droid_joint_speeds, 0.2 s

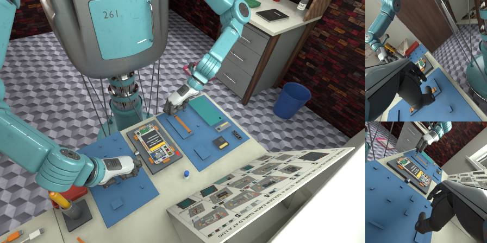R joints 49 40 -54 75 91 -65 -70, 489 -215 56, 0 0 -100, 9 100 0, 25, tips 16 19 106, 17 74 107, 7 44 74. L joints 49 42 -80 107 72 -44 -36, 345 72 39, 0 -5 -100, 0 100 -5, 7, tips 17 -31 106, 18 -63 108, 7 -43 74. Torso joints 320. Base. Camera 761 -257 641, -47 42 -77, 58 81 9

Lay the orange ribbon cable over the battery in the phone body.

[0.00, 0.00, 0.00, 0.00, 0.00, 0.00, 0.00, 0.74, 0.000, 0.000, 0.000, 0.000, 0.000, 0.000, 0.000, 0.000, 0.000, -0.10, -0.04, -0.03, -0.15, -0.03, 0.12, -0.09, 0.93, 0.000, 0.000, 0.000, 0.000, 0.000, 0.000, 0.000, 0.000, 0.000, 0.000, 0.000, 0.000, 0.00]
